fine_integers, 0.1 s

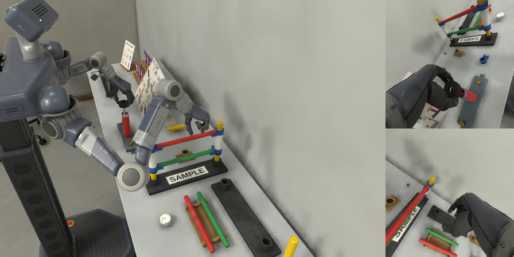R 541 -271 344, 0 0 -100, 100 -1 0, 17, tips 15 24 124, 15 70 125, 6 44 74, -10 40 66, -22 39 59. L 343 218 235, -1 0 -100, -81 59 1, 42, tips 15 -17 124, 24 -74 126, 6 -75 125, -10 -43 56, -22 -42 51. Base. Camera 173 -1098 1012, 31 75 -59, 93 -37 2
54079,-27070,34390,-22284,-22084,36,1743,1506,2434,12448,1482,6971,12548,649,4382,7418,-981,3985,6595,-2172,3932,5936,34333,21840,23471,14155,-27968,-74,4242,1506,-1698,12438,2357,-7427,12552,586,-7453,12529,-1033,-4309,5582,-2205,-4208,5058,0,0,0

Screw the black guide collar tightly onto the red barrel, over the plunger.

54090,-27069,34381,-22280,-22079,37,1688,1454,2371,12457,1463,6945,12545,644,4400,7434,-985,3977,6595,-2151,3900,5854,34348,21878,22826,14163,-27972,-98,2796,1657,-3599,12051,2285,-6498,12407,597,-6509,12288,-1069,-4258,5562,-2163,-4208,5047,0,-3,3
